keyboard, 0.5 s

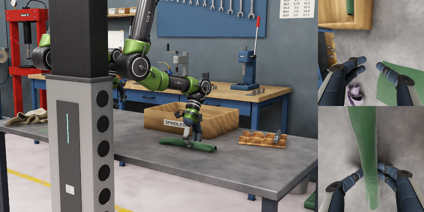R 139 438 1601, 4 100 7, 56 -8 82, 24, tips 0 -21 145, 12 20 147, -12 20 147. L -195 323 1953, 29 88 38, -53 48 -70, 23, tips 0 20 146, 12 -19 147, -12 -20 146. Base. Camera 458, 0 17 99, 100 0 0

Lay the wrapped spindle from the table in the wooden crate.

R> a1 r16 i2 l2 x15
